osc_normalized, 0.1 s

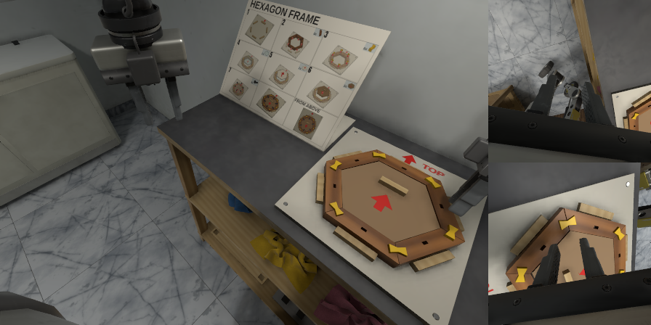R 424 -303 87, -31 18 -93, -81 47 36, 30. L 390 230 211, 0 0 -100, 50 -87 0, 38. Base. Camera 116 19 443, 65 16 -75, 25 -97 0

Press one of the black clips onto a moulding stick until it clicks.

[-0.115, -0.099, -0.011, -0.033, -0.048, 0.000, 0.46, 0.000, 0.000, 0.000, 0.000, 0.000, 0.000, 0.31, 0.000, 0.000, 0.000]
